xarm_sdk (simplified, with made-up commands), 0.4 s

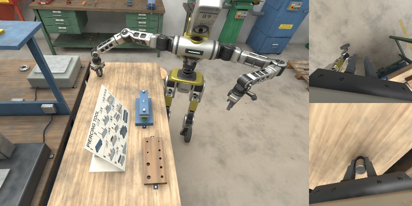R 80 -744 17, 0 0 -100, 90 -43 0, 26. L 360 280 175, 1 0 -100, 82 -57 1, 23. Base. Camera 1142 -89 921, -68 -10 -73, -20 98 5
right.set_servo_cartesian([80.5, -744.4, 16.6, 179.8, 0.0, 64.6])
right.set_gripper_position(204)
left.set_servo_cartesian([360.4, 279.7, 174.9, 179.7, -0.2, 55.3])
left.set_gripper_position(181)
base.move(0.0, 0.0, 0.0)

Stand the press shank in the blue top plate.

right.set_servo_cartesian([81.7, -742.8, 22.6, 179.7, 0.0, 65.1])
right.set_gripper_position(126)
left.set_servo_cartesian([360.5, 279.6, 174.9, 179.7, -0.2, 55.3])
base.move(0.1, 0.0, 0.0)
